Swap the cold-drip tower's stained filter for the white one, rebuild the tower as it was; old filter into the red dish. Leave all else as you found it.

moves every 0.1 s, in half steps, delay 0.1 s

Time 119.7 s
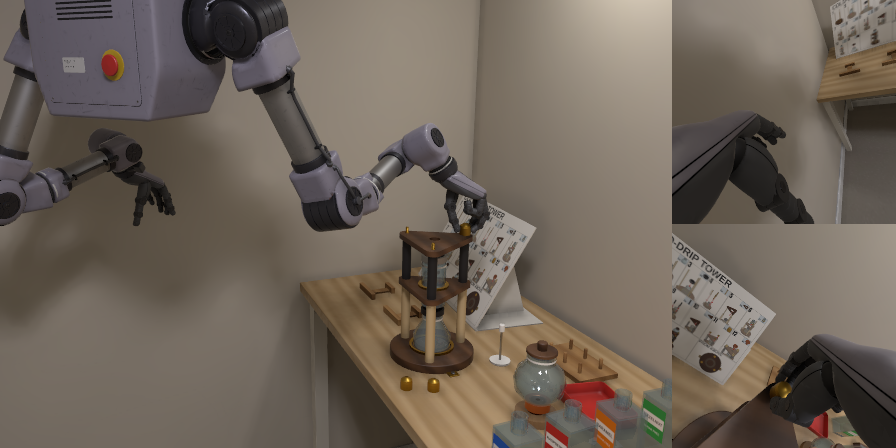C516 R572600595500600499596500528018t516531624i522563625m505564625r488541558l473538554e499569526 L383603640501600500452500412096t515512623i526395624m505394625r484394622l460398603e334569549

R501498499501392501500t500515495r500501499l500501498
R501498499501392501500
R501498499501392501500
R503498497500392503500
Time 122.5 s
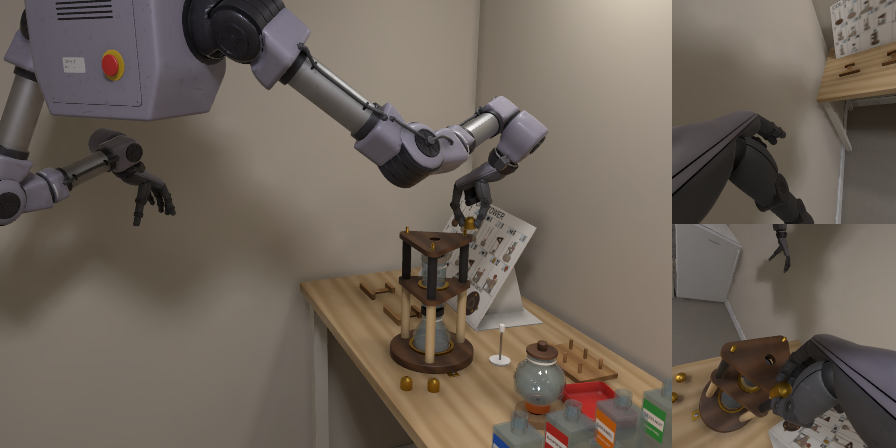C516 R573594581500600500423500564017t515531624i522563626m505564625r488543555l472540550e531546517 L383603640501600500452500412096t515512623i526395624m505394625r484394622l460398603e333569549

R489570410501532501500
R485576411500532500500
R479582417500532500500
R477584423500530500500
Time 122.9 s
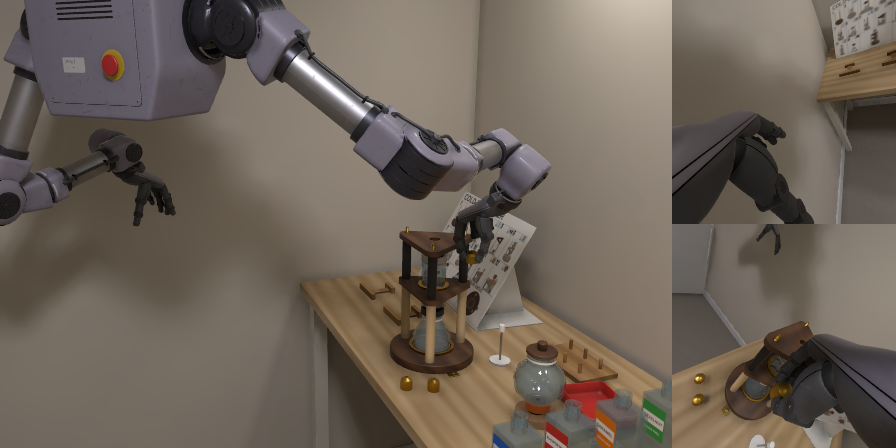C516 R570608562500600500439500580017t515531624i522563626m505564625r488543555l472540550e530544490 L383603640501600500452500412096t515512623i526395624m505394625r484394622l460398603e333569549

R475586427500528500500t502514496i499491497
R473590430500528500500
R469592437500528500500
R467592441500528500500
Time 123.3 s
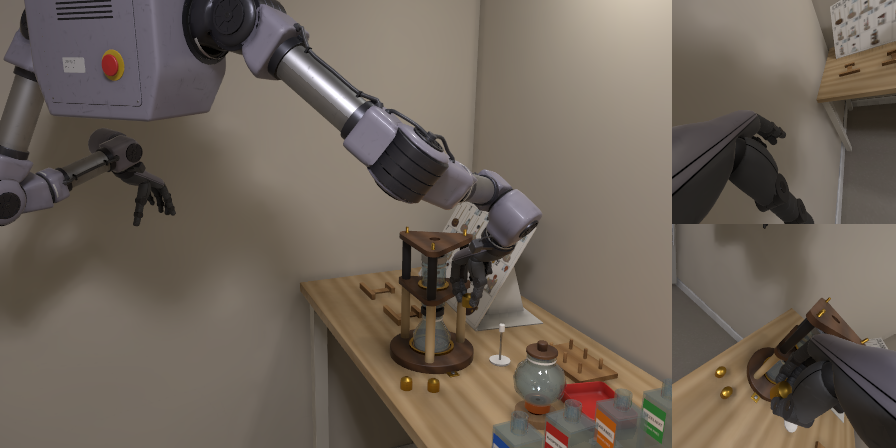C516 R565626546500600500458500591018t515531624i522563625m505564625r488543555l472540550e524542477 L383603640501600500452500412096t515512623i526395624m505394625r484394622l460398603e334569549

R469594446500528500500
R469600449499528499500
R471600458499528499500
R476598467500528500500
